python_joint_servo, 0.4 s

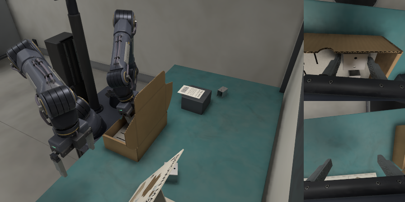R joints 4 -1 -18 86 -19 88 -23, 341 -440 157, 0 0 -100, 0 100 0, 110. L joints -65 36 -7 97 -23 68 69, 322 -91 45, 21 16 -96, -1 99 16, 64. Torso joints 425. Base. Camera 800 -728 724, -42 69 -59, 86 50 -4
right.servo_j([0.069, -0.021, -0.321, 1.493, -0.329, 1.533, -0.400])
right.gripper.move(0.110)
left.servo_j([-1.140, 0.628, -0.129, 1.693, -0.400, 1.183, 1.200])
left.gripper.move(0.064)
torso.move(0.425)
base.move(0.000, 0.000, 0.000)

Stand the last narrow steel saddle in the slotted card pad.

left.servo_j([-1.146, 0.612, -0.127, 1.678, -0.397, 1.213, 1.195])
left.gripper.move(0.066)
